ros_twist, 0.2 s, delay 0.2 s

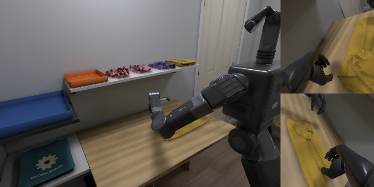R 425 -141 913, -1 0 -100, 82 57 -1, 30, tips 15 24 125, 21 69 126, 4 69 125, -13 70 122, -28 72 109. L 535 199 912, 0 0 -100, -82 57 1, 30, tips 15 -24 125, 21 -69 126, 4 -69 126, -13 -69 122, -27 -72 110. Base. Camera -326 833 1493, 81 -47 -35, -52 -85 -5

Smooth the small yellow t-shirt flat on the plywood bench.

right_twist: {linear: {x: 0.018, y: -0.010, z: -0.010}, angular: {x: 0.01, y: 0.02, z: 0.00}}
right_gripper: {position: 0.030}
right_thumb: {thumb_x: 0.000, thumb_y: 0.000, thumb_z: 0.000}
right_index: {index_x: 0.000, index_y: 0.000, index_z: 0.000}
right_middle: {middle_x: 0.000, middle_y: 0.000, middle_z: 0.000}
right_ring: {ring_x: 0.000, ring_y: 0.000, ring_z: 0.000}
right_little: {little_x: 0.000, little_y: 0.000, little_z: 0.000}
left_twist: {linear: {x: 0.016, y: -0.013, z: -0.004}, angular: {x: 0.00, y: 0.00, z: 0.00}}
left_gripper: {position: 0.030}
left_thumb: {thumb_x: 0.000, thumb_y: 0.000, thumb_z: 0.000}
left_index: {index_x: 0.000, index_y: 0.000, index_z: 0.000}
left_middle: {middle_x: 0.000, middle_y: 0.000, middle_z: 0.000}
left_ring: {ring_x: 0.000, ring_y: 0.000, ring_z: 0.000}
left_little: {little_x: 0.000, little_y: 0.000, little_z: 0.000}
cmd_vel: {linear: {x: 0.173, y: -0.087}, angular: {z: 0.00}}
